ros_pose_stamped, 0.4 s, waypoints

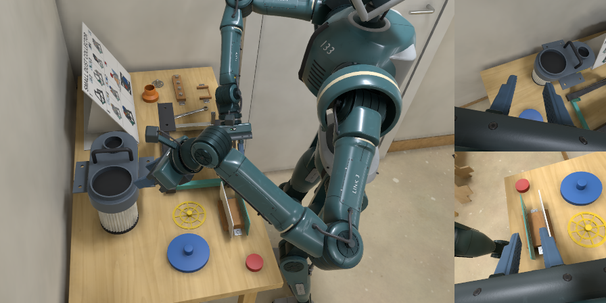R 309 125 169, -23 66 -72, 95 32 -1, 28. L 492 398 398, 68 -18 -72, -26 -97 0, 40. Base. Camera 298 965 1084, 3 -70 -72, -99 -11 6
right_pose: {position: {x: 0.3090, y: 0.1254, z: 0.1685}, orientation: {x: -0.543, y: -0.751, z: -0.216, w: 0.306}}
right_gripper: {position: 0.0281}
left_pose: {position: {x: 0.4919, y: 0.3975, z: 0.3978}, orientation: {x: 0.918, y: -0.123, z: 0.374, w: 0.048}}
left_gripper: {position: 0.0401}
base: {forward: 0.0000, left: 0.0000, turn_left: 0.000}

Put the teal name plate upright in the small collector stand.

right_pose: {position: {x: 0.2754, y: 0.1775, z: 0.0849}, orientation: {x: -0.540, y: -0.754, z: -0.214, w: 0.305}}
left_pose: {position: {x: 0.4919, y: 0.3977, z: 0.3978}, orientation: {x: 0.918, y: -0.123, z: 0.374, w: 0.048}}
